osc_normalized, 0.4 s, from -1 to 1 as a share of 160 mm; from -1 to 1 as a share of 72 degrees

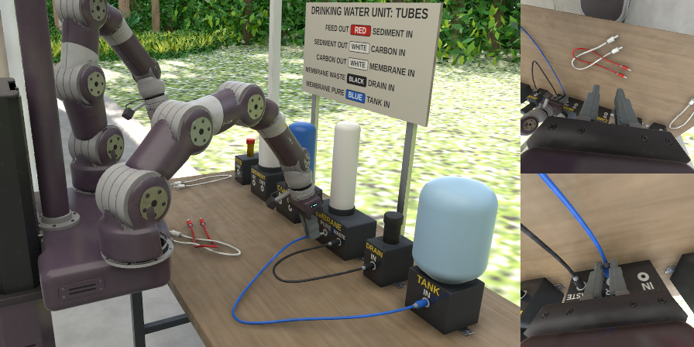R 576 8 53, 29 0 -96, 1 100 0, 13. L 275 276 251, 22 -21 -95, 4 98 -21, 29. Base. Camera -117 -1023 636, 43 84 -32, 89 -45 2

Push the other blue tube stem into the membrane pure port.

[0.020, -0.001, 0.006, 0.000, 0.000, 0.000, 0.99, 0.000, 0.000, 0.000, 0.000, 0.000, 0.000, 0.39, 0.000, 0.000, 0.000]
